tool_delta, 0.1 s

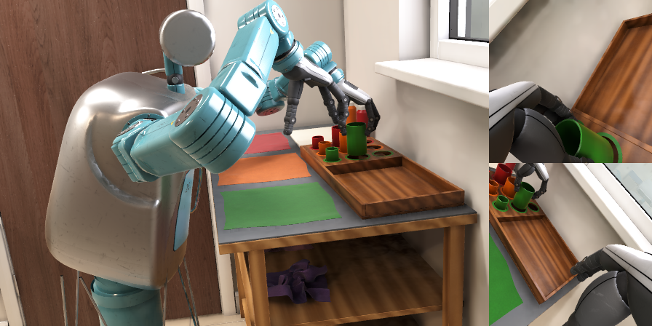R 115 224 1010, 0 100 0, 88 0 47, 96, tips 15 -12 123, 21 106 124, 4 106 125. L 269 333 1372, 0 100 0, -96 0 28, 44, tips 15 -14 124, 21 -72 125, 4 -74 125. Base. Camera 442, -2 28 96, 100 9 0

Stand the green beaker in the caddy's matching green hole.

R500500500 L501499504500500500485t501481497i499513497m500508498 B500500500
